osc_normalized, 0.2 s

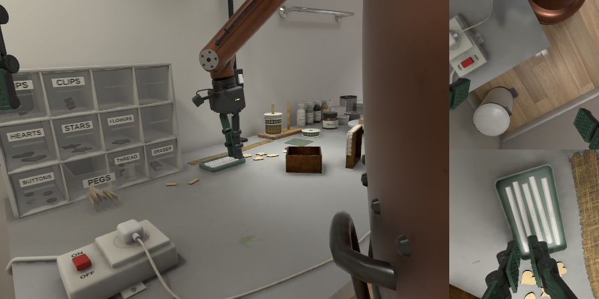R 372 -732 43, -9 -9 -99, 69 -72 0, 15. L 507 -62 253, 0 0 -100, 0 100 0, 138. Camera 281 95 275, 14 -95 -26, -99 -13 -7

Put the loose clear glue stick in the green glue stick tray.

[-0.008, 0.038, 0.170, 0.000, 0.000, 0.000, 0.44, 0.000, 0.000, 0.000, 0.000, 0.000, 0.000, -1.00]
